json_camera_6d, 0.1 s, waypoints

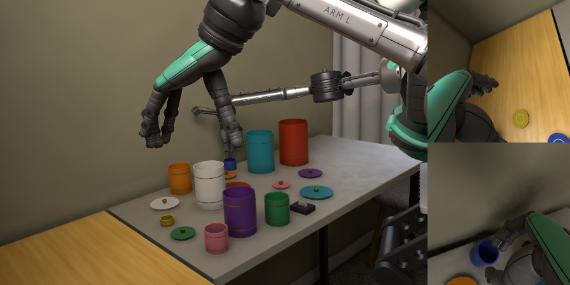R 52 31 1433, 7 96 26, 20 -27 94, 30, tips 15 24 124, 23 69 125, 6 70 125, -10 40 66, -22 39 60. L -22 -6 544, 10 96 26, 89 3 -45, 96, tips 15 12 123, 21 -106 124, 4 -106 125, -13 -107 122, -28 -104 102. Base. Camera 477, -8 -96 -26
{"right": {"position": [0.052, 0.031, 1.433], "rotation": [-0.977, 0.019, 0.214, 0.202, -0.265, 0.943], "gripper": 0.030, "thumb": [0.015, 0.024, 0.124], "index": [0.023, 0.069, 0.125], "middle": [0.006, 0.070, 0.125], "ring": [-0.010, 0.040, 0.066], "little": [-0.022, 0.039, 0.060]}, "left": {"position": [-0.022, -0.006, 0.544], "rotation": [0.444, -0.271, 0.854, 0.891, 0.031, -0.453], "gripper": 0.096, "thumb": [0.015, 0.012, 0.123], "index": [0.021, -0.106, 0.124], "middle": [0.004, -0.106, 0.125], "ring": [-0.013, -0.107, 0.122], "little": [-0.028, -0.104, 0.102]}, "base": [0.000, 0.000, 0.000]}

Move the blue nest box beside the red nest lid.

{"right": {"position": [0.052, 0.034, 1.433], "rotation": [-0.978, 0.021, 0.205, 0.192, -0.268, 0.944], "gripper": 0.026, "thumb": [0.015, 0.026, 0.124], "index": [0.023, 0.067, 0.125], "middle": [0.006, 0.067, 0.125], "ring": [-0.010, 0.041, 0.066], "little": [-0.021, 0.039, 0.060]}, "left": {"position": [-0.022, -0.007, 0.544], "rotation": [0.450, -0.266, 0.853, 0.889, 0.043, -0.456], "gripper": 0.096, "thumb": [0.015, 0.012, 0.123], "index": [0.021, -0.106, 0.124], "middle": [0.004, -0.106, 0.125], "ring": [-0.013, -0.107, 0.122], "little": [-0.028, -0.104, 0.102]}, "base": [0.000, 0.000, 0.000]}
